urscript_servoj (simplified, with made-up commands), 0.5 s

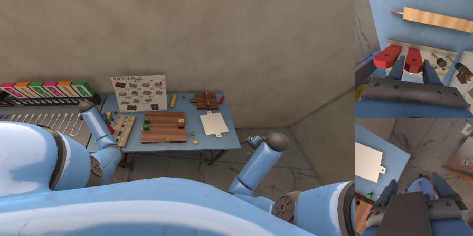R joints 29 -4 130 0 -113 11, 382 -381 200, 21 -11 -97, -64 -77 -5, 94. L joints 46 23 82 0 -105 -135, 417 571 124, 0 0 -100, 100 3 0, 48. Torso joints 808. Base. Camera 99 11 870, 53 8 -84, 16 -99 0
right: servoj([0.5041, -0.0658, 2.2740, 0.0024, -1.9658, 0.1971])
right: rq_move(0)
left: servoj([0.8104, 0.3934, 1.4389, -0.0013, -1.8329, -2.3478])
left: rq_move(126)
set_torso([0.808])
set_base([0.000, 0.000, 0.0000])

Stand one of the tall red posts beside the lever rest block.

left: servoj([0.8102, 0.3950, 1.4366, -0.0014, -1.8328, -2.3475])
left: rq_move(175)
set_base([0.000, 0.000, 0.0001])
